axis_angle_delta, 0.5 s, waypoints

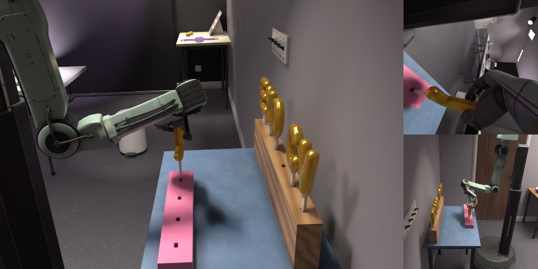R 292 345 230, 4 77 -63, -100 5 -1, 25, tips 20 33 148, 31 77 150, 9 76 150, -14 51 67. Base. Camera 701 -693 670, -27 88 -39, 96 28 -4

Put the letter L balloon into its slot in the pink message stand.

position: -0.1 0.1 -0.6; rotation: -0.67 0.70 -0.23 0.3; gripper: 1.0; thumb: 0.3 2.4 -0.8; index: -0.2 -1.2 -0.4; middle: -0.1 -1.2 -0.4; ring: 0.0 0.0 0.0
base: 0.0 0.0 0.1
